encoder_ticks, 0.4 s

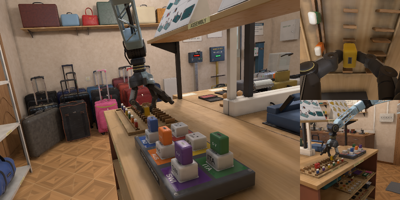R joints 44 93 57 91 81 -56 -109, 741 -66 76, 6 -3 -100, 94 -33 7, 20, tips 0 -24 175, 30 119 162, 0 19 178, -30 122 159. Torso joints 880. Camera 247 -771 304, 58 78 -21, 79 -61 -9
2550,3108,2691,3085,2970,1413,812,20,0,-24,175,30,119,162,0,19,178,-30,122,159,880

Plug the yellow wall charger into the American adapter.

2630,3056,2703,3136,3002,1406,757,4,0,15,153,30,109,169,0,-35,139,-30,109,168,874
